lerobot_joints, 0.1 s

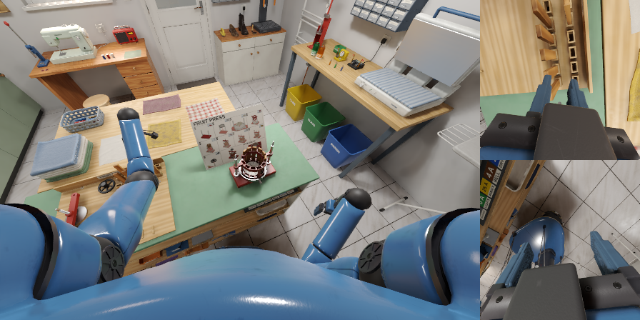R joints 40 -9 121 0 -112 -20, 300 -400 950, 0 0 -100, -34 -94 0, 94. L joints 25 43 62 -19 -108 62, 570 521 1041, -20 25 -95, 98 7 -18, 29. Torso joints 790. Base. Camera 101 1 1704, 56 1 -83, 1 -100 0
{"right_j1.pos": 40.0, "right_j2.pos": -9.2, "right_j3.pos": 120.9, "right_j4.pos": 0.0, "right_j5.pos": -111.9, "right_j6.pos": -20.0, "right_grip.pos": 100, "left_j1.pos": 25.2, "left_j2.pos": 42.5, "left_j3.pos": 61.8, "left_j4.pos": -18.7, "left_j5.pos": -107.7, "left_j6.pos": 62.3, "left_grip.pos": 30, "t1.pos": 789.9, "forward.pos": 0.0, "left.pos": 0.0, "turn_left.pos": 0.0}

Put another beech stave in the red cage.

{"right_j1.pos": 39.9, "right_j2.pos": -9.2, "right_j3.pos": 120.9, "right_j4.pos": 0.0, "right_j5.pos": -111.9, "right_j6.pos": -19.9, "right_grip.pos": 100, "left_j1.pos": 30.9, "left_j2.pos": 44.3, "left_j3.pos": 58.5, "left_j4.pos": -19.3, "left_j5.pos": -102.4, "left_j6.pos": 66.4, "left_grip.pos": 30, "t1.pos": 789.9, "forward.pos": -0.2, "left.pos": 0.1, "turn_left.pos": 0.0}
